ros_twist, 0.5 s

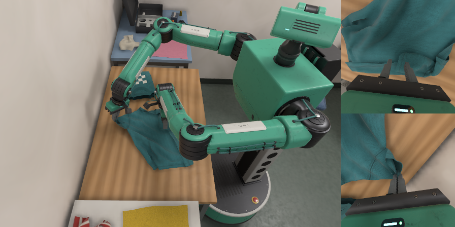R 731 -202 75, 26 0 -96, 82 53 22, 3. L 487 -116 65, 1 15 -99, -11 -98 -15, 36. Base. Camera 684 582 999, -20 -62 -76, -97 25 5

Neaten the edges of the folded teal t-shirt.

right_twist: {linear: {x: 0.000, y: 0.001, z: 0.000}, angular: {x: 0.00, y: 0.00, z: 0.00}}
right_gripper: {position: 0.001}
left_twist: {linear: {x: -0.001, y: -0.004, z: -0.073}, angular: {x: 0.00, y: 0.00, z: -0.01}}
left_gripper: {position: 0.036}
cmd_vel: {linear: {x: 0.000, y: 0.000}, angular: {z: 0.000}}
